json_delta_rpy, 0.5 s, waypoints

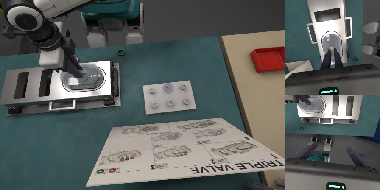R 300 -180 1119, 0 0 -100, 0 -100 0, 128. L 498 -17 992, 0 0 -100, -99 -11 0, 13. Base. Camera 751 232 1476, -33 -4 -94, -3 100 -4

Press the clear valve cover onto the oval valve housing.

{"right": {"position": {"x": -0.4, "y": -0.1, "z": -0.1}}, "left": {"position": {"x": -0.3, "y": -0.4, "z": -17.7}, "rotation": {"roll": -0.1, "pitch": -0.1, "yaw": 0.0}, "grip": 0.00}, "base": {"forward": -0.2, "left": 0.0, "turn_left": 0.0}}
